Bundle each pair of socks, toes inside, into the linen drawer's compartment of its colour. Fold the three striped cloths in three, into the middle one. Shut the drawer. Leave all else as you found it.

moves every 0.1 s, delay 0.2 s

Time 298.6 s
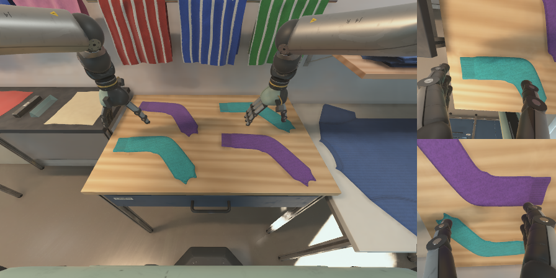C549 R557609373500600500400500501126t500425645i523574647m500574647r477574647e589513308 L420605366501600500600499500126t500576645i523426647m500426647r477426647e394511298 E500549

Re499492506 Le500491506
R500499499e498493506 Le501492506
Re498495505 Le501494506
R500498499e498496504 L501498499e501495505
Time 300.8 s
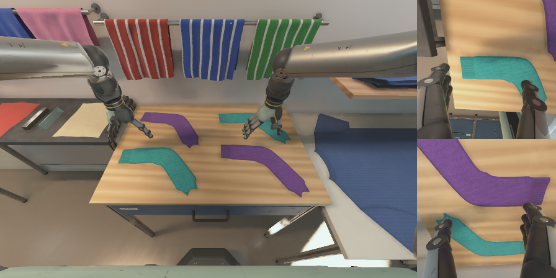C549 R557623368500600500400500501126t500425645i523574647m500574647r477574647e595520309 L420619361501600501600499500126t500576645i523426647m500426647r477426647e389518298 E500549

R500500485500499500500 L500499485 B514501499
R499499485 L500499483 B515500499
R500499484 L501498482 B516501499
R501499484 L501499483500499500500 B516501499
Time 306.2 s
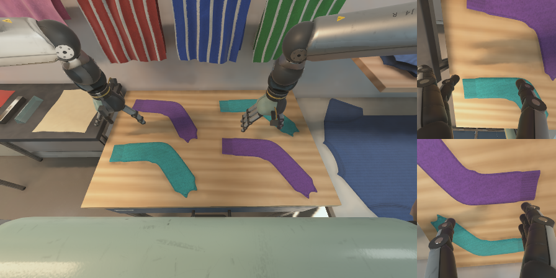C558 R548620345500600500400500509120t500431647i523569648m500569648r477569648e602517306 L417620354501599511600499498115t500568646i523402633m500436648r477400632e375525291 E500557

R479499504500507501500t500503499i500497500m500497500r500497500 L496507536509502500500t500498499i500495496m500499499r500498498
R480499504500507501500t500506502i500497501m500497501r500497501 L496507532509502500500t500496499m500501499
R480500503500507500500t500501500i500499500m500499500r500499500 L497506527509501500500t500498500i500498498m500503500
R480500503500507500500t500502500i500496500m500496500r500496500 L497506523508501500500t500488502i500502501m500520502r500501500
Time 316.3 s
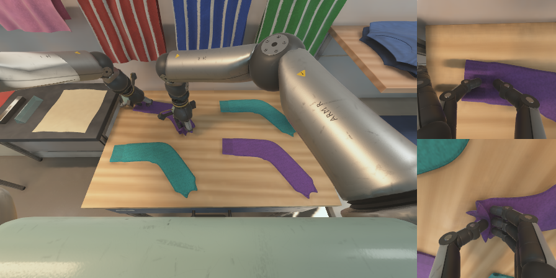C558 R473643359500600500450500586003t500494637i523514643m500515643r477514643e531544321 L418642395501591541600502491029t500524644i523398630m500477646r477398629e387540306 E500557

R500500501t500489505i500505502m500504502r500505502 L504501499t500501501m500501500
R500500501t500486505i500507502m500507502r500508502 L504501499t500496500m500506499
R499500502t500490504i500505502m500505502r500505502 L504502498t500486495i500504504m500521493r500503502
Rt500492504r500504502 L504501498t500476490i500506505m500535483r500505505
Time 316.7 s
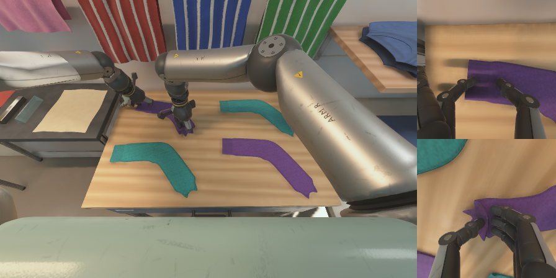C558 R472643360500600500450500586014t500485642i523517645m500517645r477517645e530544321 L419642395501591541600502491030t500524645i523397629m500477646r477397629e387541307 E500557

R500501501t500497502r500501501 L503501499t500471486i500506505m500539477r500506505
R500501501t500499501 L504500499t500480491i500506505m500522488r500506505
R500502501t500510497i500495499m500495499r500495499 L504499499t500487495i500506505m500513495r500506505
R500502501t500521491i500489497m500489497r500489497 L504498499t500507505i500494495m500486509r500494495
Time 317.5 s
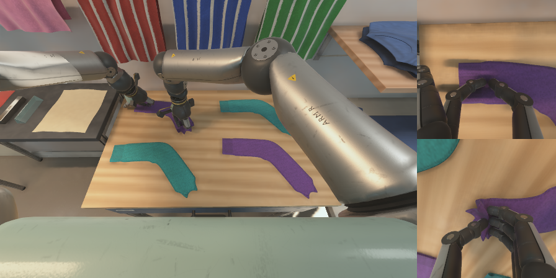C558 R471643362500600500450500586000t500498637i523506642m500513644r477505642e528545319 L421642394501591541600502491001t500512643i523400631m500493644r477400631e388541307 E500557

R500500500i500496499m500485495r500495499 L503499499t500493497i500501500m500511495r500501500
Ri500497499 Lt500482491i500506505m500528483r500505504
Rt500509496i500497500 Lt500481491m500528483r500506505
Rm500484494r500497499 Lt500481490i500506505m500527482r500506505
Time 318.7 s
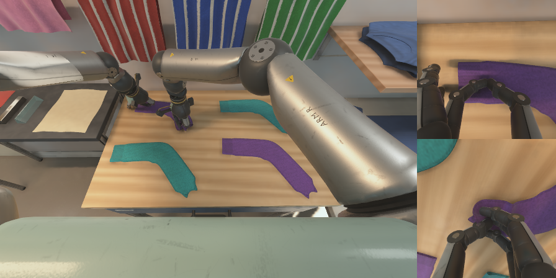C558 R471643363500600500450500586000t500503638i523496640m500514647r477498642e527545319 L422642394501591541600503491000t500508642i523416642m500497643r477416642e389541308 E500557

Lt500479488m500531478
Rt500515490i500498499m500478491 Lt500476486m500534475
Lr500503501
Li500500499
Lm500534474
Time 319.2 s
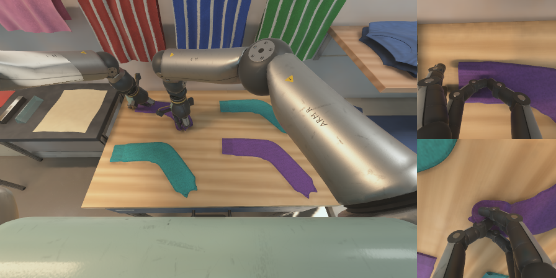C558 R471643363500600500450500586000t500503638i523494640m500514647r477497642e526545319 L422642394501591541600503491000t500508642i523421645m500497643r477418643e389541308 E500557

Lr500504502
R501502499 Li500501501
R501501499 L500498500t500477486i500501501m500534475
R501500498 L500496500t500483491i500495498m500526483r500497498
R501499498i500499500 L500494499t500496498i500486492m500507496r500489494
R501497498m500477491r500496498 L500493499t500506502i500482489m500491502r500480487
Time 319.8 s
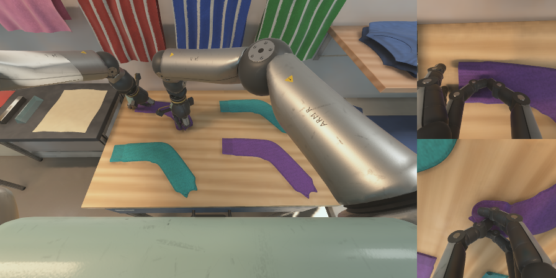C558 R471643363500600500450500586000t500503638i523494640m500514648r477496642e527545319 L422642394501591541600503491000t500508642i523421645m500497643r477420644e389540307 E500557

R501495498 L500492499i500485490m500492503r500482488
R502494499i500498499 L500492499t500508502i500489491m500490503r500488491
R502494499t500514490m500476490 L500493499t500504502i500493494m500495502
R502494499r500499500 L500494499t500506501m500494501r500498498
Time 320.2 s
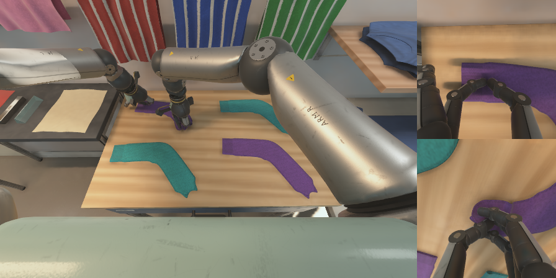C558 R471641362500600500450500586000t500504638i523494640m500514648r477493640e527544319 L422639394501591541600502491004t500512644i523403634m500490646r477401632e388539306 E500557

R501494498t500515490i500499500 L500496499t500502500m500498500
R501494498r500499500 L500497499t500505500m500495500
R501494499 Lt500501500m500499500r500498498
R501495499i500499500r500499500 L501497499t500504500m500496500r500497497
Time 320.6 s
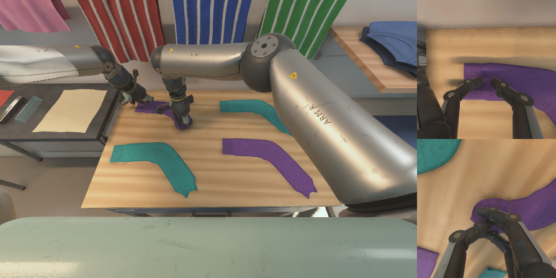C558 R471639362500600500450500586000t500505639i523492640m500514648r477492640e527543319 L421638394501591541600503491015t500517645i523398629m500485647r477399631e388538306 E500557

R501495498t500515489m500475489 Lt500501500m500499500
R501494498 L500497499t500505500m500496500
R502494499r500499499 L500498498t500501500m500499500
R502494498 L500498498t500504500m500496500
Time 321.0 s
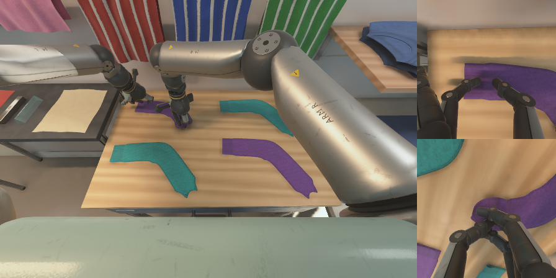C558 R471637362500600500450500586000t500505639i523492640m500514649r477491640e528542319 L421637394501591541600502491020t500520645i523398629m500482647r477400631e387538306 E500557

R501494498 Lt500501500m500499500
R501495499i500499500 L500497499t500504500m500496500
R501495499t500516489 Lt500501500m500499500
R502494499 L501498498t500504500m500496500
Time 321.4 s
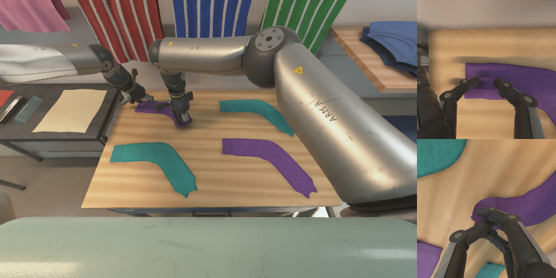C558 R471635362500600500450500586000t500505639i523491640m500514649r477490639e528540319 L421637394501591541600502491026t500522645i523398629m500479647r477400631e387538306 E500557

R502494498m500474489 Lt500501500m500499500
R501495498 L501498498t500504500m500496500
R501495499t500516488i500499499r500499500 Lt500501500m500499500
R501495499m500473488 Lt500504500m500496500
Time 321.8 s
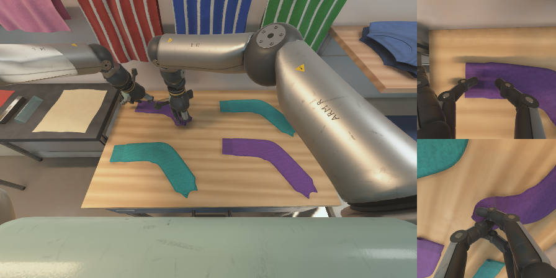C558 R471633362500600500450500586000t500505639i523491640m500515649r477490639e528539319 L421636393501591541600502491031t500525645i523398629m500476647r477400631e387537305 E500557

R501495498i500498499m500472488r500498500 Lt500501500m500499500
R501496498t500517488i500499500 Lt500504500m500496500
Ri500499500 Lt500507500m500494500
Lt500510500m500491500
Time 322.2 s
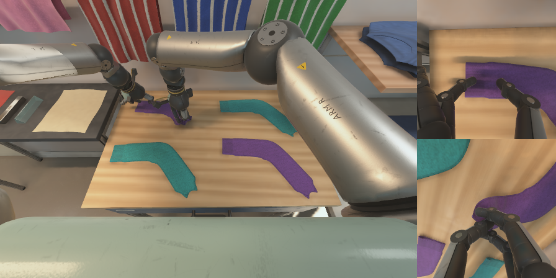C558 R471631362500600500450500586000t500505640i523490639m500515649r477489639e528538319 L421636393501591541600502491037t500528645i523398629m500473647r477400631e387537305 E500557

Rt500518487i500499500m500471488r500499500 Lt500512500m500489500
Ri500498500m500470487r500498500 Lt500512500m500489500
Rt500519486
Rm500469487
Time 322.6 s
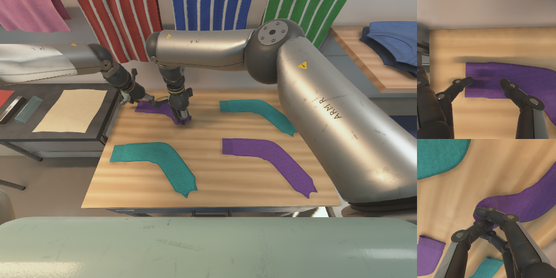C558 R471631362500600500450500586000t500505641i523489639m500516650r477488639e528538319 L421636393501591541600502491056t500537645i523398629m500464647r477400631e387537305 E500557

Rt500520485
Ri500499500
Rr500499500 L501498498499500500500
Rm500468486 L501499498498500500500
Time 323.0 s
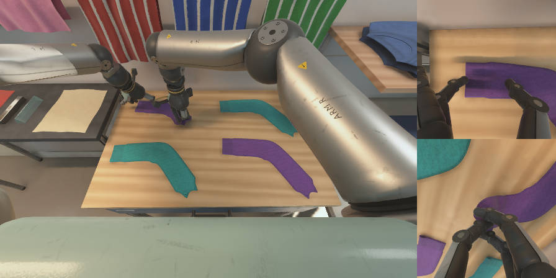C558 R471631362500600500450500586000t500505642i523487639m500516651r477487639e528538319 L421636393501591541600502491068t500544645i523398629m500458647r477400631e387537305 E500557

L503499499497499500500
R502499499 L504500498496499500500
L504500499496499500500
L502501498496499501500
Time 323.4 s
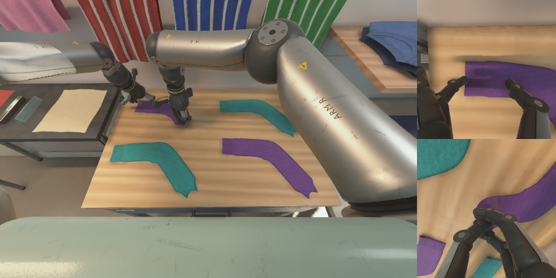C558 R471631362500600500450500586000t500505642i523487639m500517651r477486639e528538319 L421636393501593537600502492069t500544645i523398629m500458647r477400631e389537307 E500557

L502501499496499501500
L502502499495499500500
L502503499495499500500
L502503499496500500500
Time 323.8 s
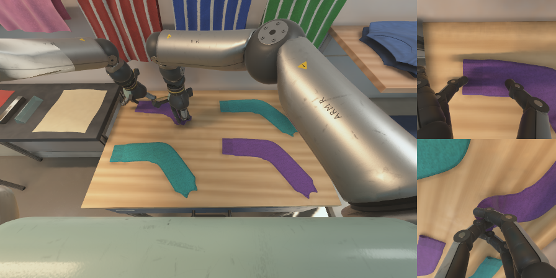C558 R471631362500600500450500586000t500505642i523487639m500517651r477486639e528538319 L422637393500595530600502493069t500544645i523398629m500458647r477400631e393537310 E500557

L501503498496500501500
L501503499497499501500
L502504499
L501503499
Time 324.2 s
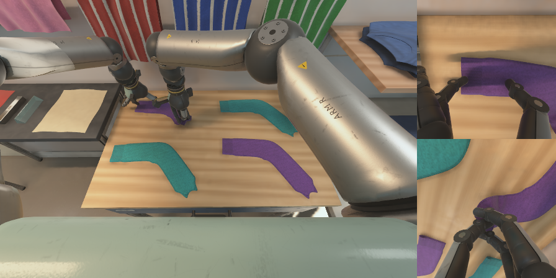C558 R471631362500600500450500586000t500505642i523487639m500517651r477486639e528538319 L422639393500597525600502494069t500544645i523398629m500458647r477400631e396538312 E500557

hold
hold
hold
L501499499
hold
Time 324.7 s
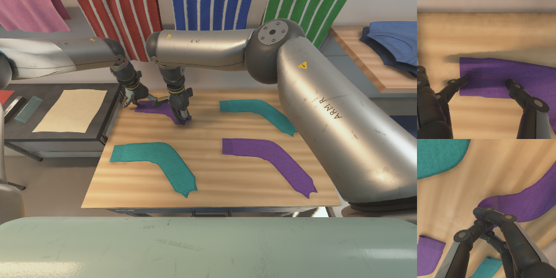C558 R471631362500600500450500586000t500506642i523487639m500517651r477486639e528538319 L422641393499597524600502494069t500544645i523398629m500458647r477400631e397539312 E500557

hold
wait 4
L501501499
L501502499
L501502498
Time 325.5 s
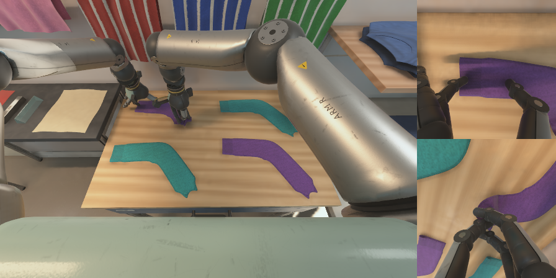C558 R471631362500600500450500586000t500506642i523487639m500517651r477486639e528538319 L422641393500597524600502494069t500544645i523398629m500458647r477400631e397539312 E500557

L501501499
L501502499
L501503499
hold
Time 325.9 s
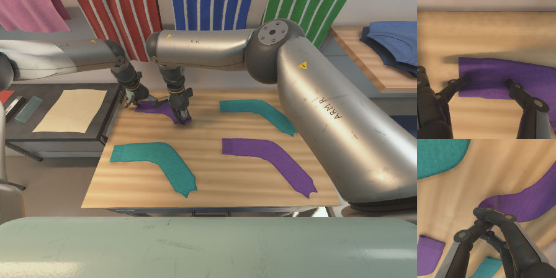C558 R471631362500600500450500586000t500506642i523487639m500517651r477486639e528538319 L422642393500597524600502494068t500544645i523398629m500458647r477400631e397540313 E500557

Lt500502500
hold
hold
L502503498t500499500m500501500r500498498
L503503498t500491499i500502502m500513498r500499499
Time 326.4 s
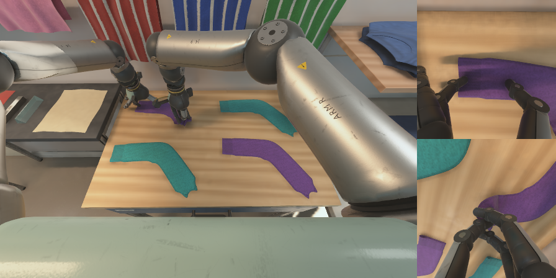C558 R471631363500600500450500586000t500505642i523487639m500517651r477486639e528538319 L422642393500597525600501494069t500544645i523398629m500458647r477400631e397540313 E500557

L504503498t500480497i500505505m500530493r500501501
L504503498t500468492i500506505m500546484r500504503
L502502498t500467491i500506505m500539484r500506505
L502501499t500477493i500505504m500522491r500506505
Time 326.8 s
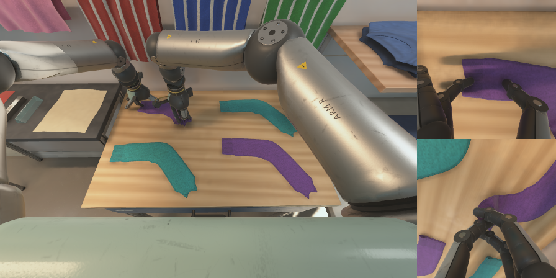C558 R471631362500600500450500586000t500506642i523487639m500517651r477486639e528538319 L424642393500597525600501494027t500529643i523402633m500484641r477402633e397540313 E500557

L503499499t500494499i500501501m500500502r500502501
L504499498t500502503i500496497m500489508r500495496
L504499499t500512505i500494495m500477510r500493494
L504500499t500510505m500480508r500491493
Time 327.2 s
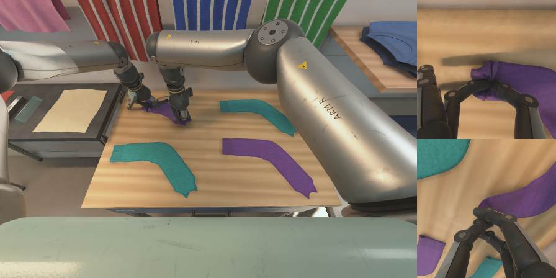C558 R471631362500600500450500586000t500505642i523487639m500517651r477486639e528538319 L425643392500597524600502494003t500516640i523404635m500495639r477406636e398540313 E500557

L504500499t500515505i500496496m500480505
L504502498t500510504i500496497m500489503
L504503498t500511503i500496496m500491502
L504503498t500510502
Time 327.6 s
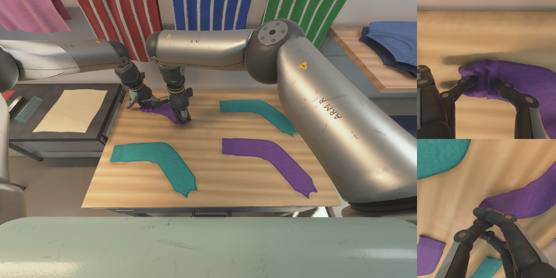C558 R471631363500600500450500586000t500506642i523487639m500517651r477486639e528538319 L426642393500597525600502494034t500524644i523400632m500472647r477399631e398540314 E500557

Li500498499m500497500r500498498
Lt500509501m500499500
Lt500503501m500502499
Lt500494499i500502502m500511497r500500499
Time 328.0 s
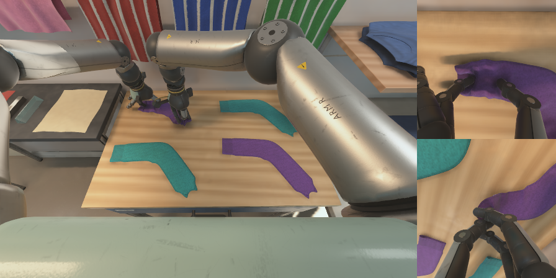C558 R471631363500600500450500586000t500506642i523487639m500517651r477486639e528538319 L427642393500597525600502494042t500528645i523396628m500469648r477399631e399540314 E500557

Lt500486497i500504503m500521494r500502502
Lt500480494i500506505m500528490r500505504
Lt500484495i500507505m500519493r500506504
Lt500492498i500506505m500506499r500506505
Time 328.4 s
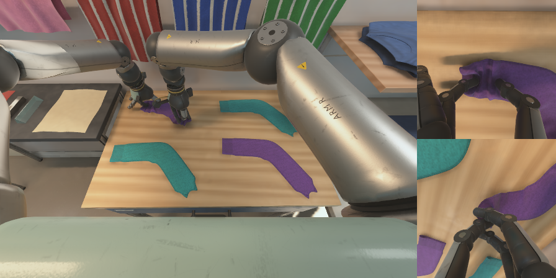C558 R471631362500600500450500586000t500505642i523487639m500517651r477486639e528538319 L427642393500597525600501494014t500519643i523401633m500487642r477403634e398540314 E500557

Lt500498501i500507505m500498503r500507505
Lt500500502i500507504m500496504r500507504
Li500505504m500496503r500504503
Lt500501502i500504502m500496502
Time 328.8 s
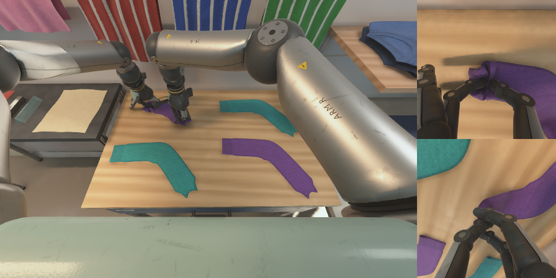C558 R471631362500600500450500586000t500506642i523487639m500517651r477486639e528538319 L427642393500597525600502494005t500513642i523410639m500490643r477411640e399540314 E500557

Lr500500499
Li500498498m500497502r500494496
Li500495496m500497501r500492494
Lt500502501i500493495m500498501r500490492
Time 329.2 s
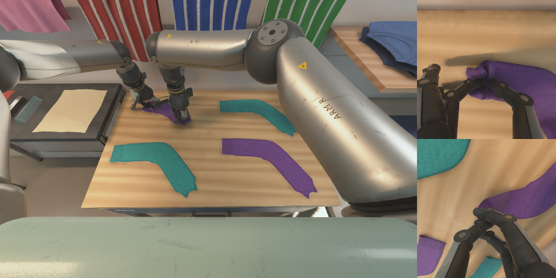C558 R471631362500600500450500586000t500507641i523487639m500515651r477486639e528538319 L427642393500597525600502494009t500513643i523413640m500487645r477413641e399540314 E500557

Li500494496r500492494
Li500494496r500494495
Rt500489504i500517508m500488496r500517508 Li500495497m500498501r500494495
Rt500487504i500517507r500518507
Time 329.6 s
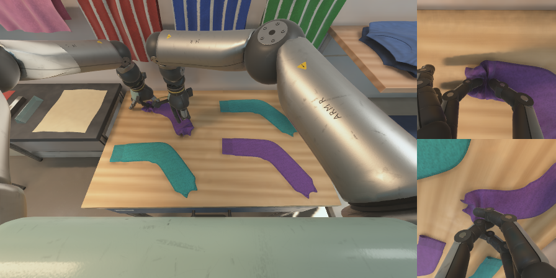C558 R471631362500600500450500586000t500507641i523487639m500516651r477486639e528538319 L427642393500597525600502494010t500513643i523406636m500486645r477405636e399540314 E500557

Lt500502502i500498498r500496496
Rr500507502 Li500499499
Li500498499r500496496
Lt500502501
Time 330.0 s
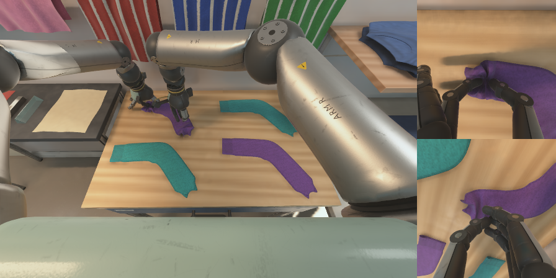C558 R471631362500600500450500586000t500498644i523502646m500510650r477502646e528538319 L427642393500597525600502494010t500513643i523402633m500485646r477403634e399540314 E500557

hold
Rt500502499m500495498
hold
Ri500499500 Li500500499
Rt500502499
Li500499499
hold
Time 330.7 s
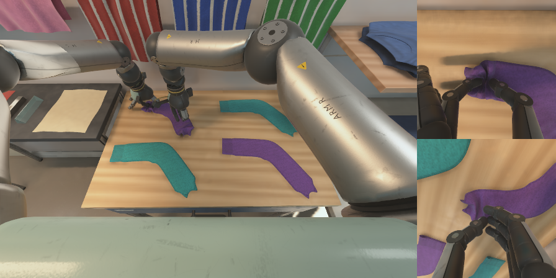C558 R471631363500600500450500586000t500494645i523503646m500508649r477503646e528538319 L427642393500597525600502494011t500513644i523401632m500485646r477404635e399540314 E500557

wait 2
Rt500501499m500496498
hold
Lr500496497
Rt500502499r500499500 L501502499t500503501m500498500
Rm500495498 L502502499t500504501i500499499m500499500
L503502498t500508502i500498498m500496501r500496496
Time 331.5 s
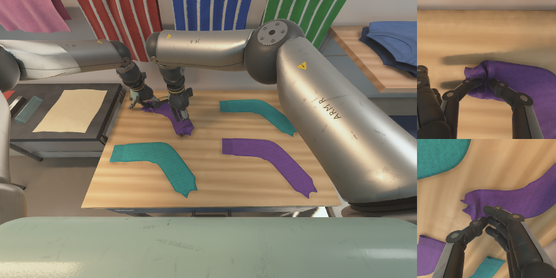C558 R471631363500600500450500586000t500494644i523503646m500508648r477503646e528538319 L427642393500597525600502494011t500513644i523400631m500485646r477403634e399540314 E500557

L503502498t500506502m500499501r500496497
L504502498t500508502m500498501
L504502498t500504502m500500501
Rm500496498 L504503498t500502501m500502500
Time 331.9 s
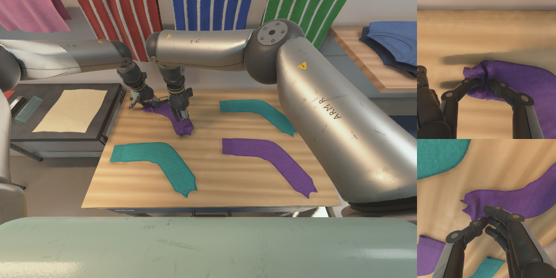C558 R471631362500600500450500586000t500494644i523503646m500508648r477503646e528538319 L428642393500597525600502494014t500515644i523398629m500483646r477400631e399540314 E500557

L504503498t500495499i500502502m500511496r500502502
L505503498t500486495i500504504m500525489r500506505
L505502498t500478489i500506505m500535479
L503502498t500476486i500506505m500535476r500506505
